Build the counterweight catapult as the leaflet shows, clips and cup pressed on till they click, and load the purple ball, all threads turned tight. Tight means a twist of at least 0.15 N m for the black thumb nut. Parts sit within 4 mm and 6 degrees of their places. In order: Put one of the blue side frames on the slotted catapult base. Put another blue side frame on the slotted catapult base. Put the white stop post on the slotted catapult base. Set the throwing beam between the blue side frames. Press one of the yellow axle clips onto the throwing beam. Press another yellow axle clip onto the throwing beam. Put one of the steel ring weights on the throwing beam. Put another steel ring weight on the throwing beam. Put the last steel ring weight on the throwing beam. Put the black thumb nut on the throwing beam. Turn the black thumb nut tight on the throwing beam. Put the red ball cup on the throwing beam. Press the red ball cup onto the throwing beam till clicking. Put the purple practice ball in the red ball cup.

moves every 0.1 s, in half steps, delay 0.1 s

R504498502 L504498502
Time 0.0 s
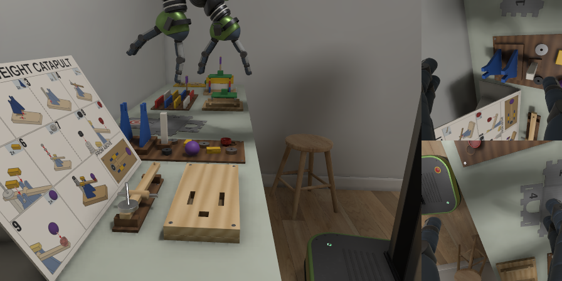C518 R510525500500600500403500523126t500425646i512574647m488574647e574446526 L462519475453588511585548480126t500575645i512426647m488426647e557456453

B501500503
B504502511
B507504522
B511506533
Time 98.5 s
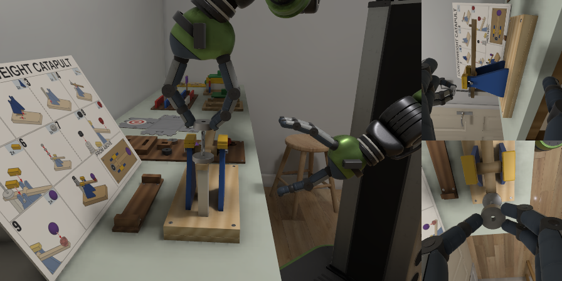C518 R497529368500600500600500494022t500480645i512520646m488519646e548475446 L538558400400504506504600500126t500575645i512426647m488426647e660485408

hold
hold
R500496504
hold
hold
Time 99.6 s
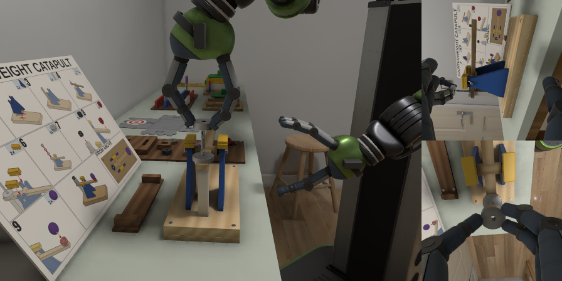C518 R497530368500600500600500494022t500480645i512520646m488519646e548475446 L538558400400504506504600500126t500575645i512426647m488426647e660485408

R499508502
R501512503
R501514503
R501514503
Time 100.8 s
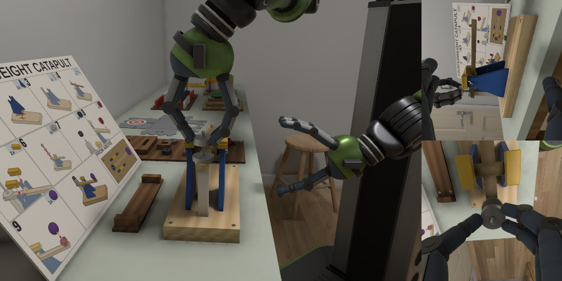C518 R497537368500600500600500494022t500480645i512520646m488519646e548475446 L538558400400504506504600500126t500575645i512426647m488426647e660485408

R500512500
R500512500
R502514501
R501514503
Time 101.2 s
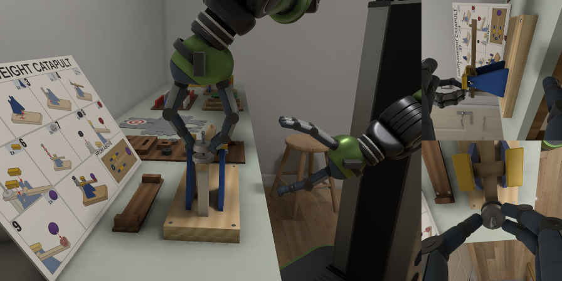C518 R497539368500600500600500494022t500480645i512520646m488519646e548475446 L538558400400504506504600500126t500575645i512426647m488426647e660485408

R501514503
R501510503
hold
hold
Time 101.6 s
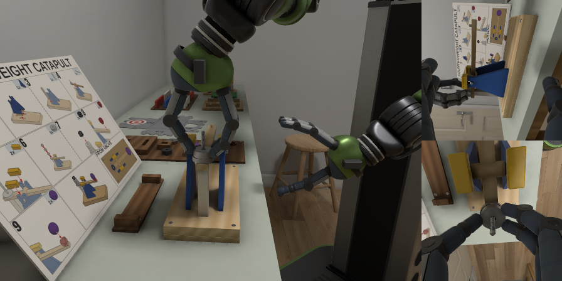C518 R497541368500600500600500494022t500480645i512519646m488519646e548475446 L538558400400504506504600500126t500575645i512426647m488426647e660485408

hold
Rt500505499i500495498m500496499
Rt500501500i500499500m500499500
Rt500499500i500501500m500501500
Rt500498500i500503500m500503500
Rt500497500i500504500m500504500
Rt500496500i500504500m500504500
Rm500504500
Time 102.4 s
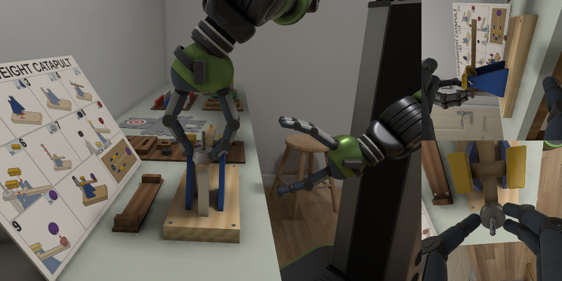C518 R497541368500600500600500494029t500477645i512523646m488522646e548475446 L538558400400504506504600500126t500575645i512426647m488426647e660485408

Ri500502500
Rt500498500
hold
hold
hold
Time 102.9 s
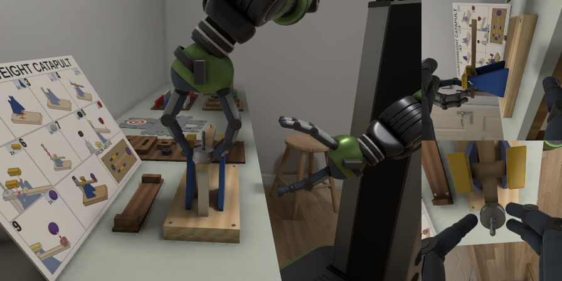C518 R497541368500600500600500494035t500473645i512525646m488526647e548475446 L538558400400504506504600500126t500575645i512426647m488426647e660485408

R501480507
R500462515t500499500i500501500m500501500
R502458546
R503466580500498500500
R507482613500496500500
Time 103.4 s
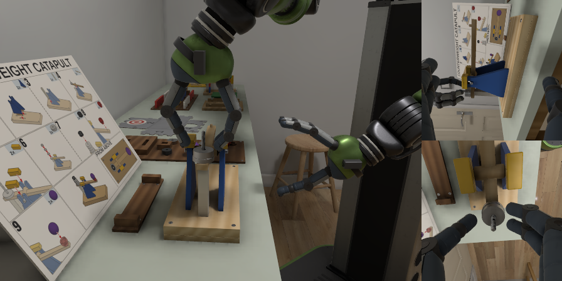C518 R497536371500600500600500494037t500472645i512526646m488526647e549478451 L538558400400504506504600500126t500575645i512426647m488426647e660485408

R508490631500494500500
R509498643500494500500
R509500645500494500500
R509502645
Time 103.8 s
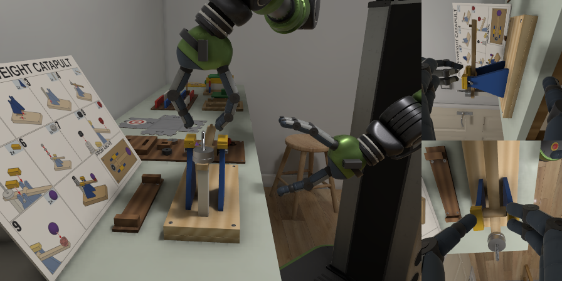C518 R498535391500600500600500497037t500472645i512526646m488526647e556486470 L538558400400504507504600500126t500575645i512426647m488426647e660485408

R509502645500494500500
R509502645
R509504645500494500500
R507510644501494498500
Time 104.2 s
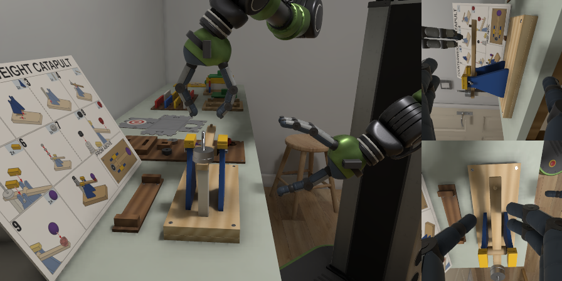C518 R499535413500600499600500499037t500472645i512526646m488526647e564489488 L538558400400504507504600500126t500575645i512426647m488426647e660485408

R503520642502494501500
R500536639502494501500
R496548633502492501500
R493560630500492500500
